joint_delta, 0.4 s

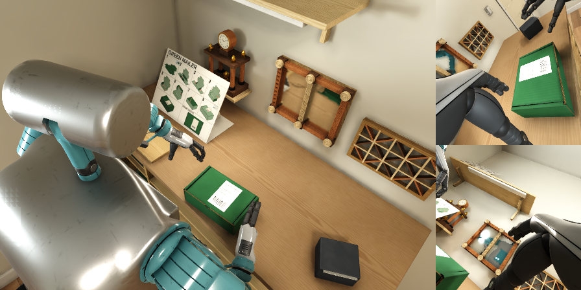R joints 19 57 -87 112 82 69 -48, 359 -173 144, 85 32 -42, 40 15 91, 96, tips 15 -12 123, 21 104 125, 4 107 125. L joints 49 59 -66 121 62 -47 4, 400 154 166, 5 -7 -100, -57 82 -9, 96, tips 15 12 123, 21 -103 125, 4 -106 126. Torso joints 443. Base. Camera -79 -398 1000, 53 44 -73, 64 -77 0

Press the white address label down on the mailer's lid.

R500499500499500500499500t500500500i500501499m500500499 L497522505503517510487499t500499501i500498500m500500500 B500500500
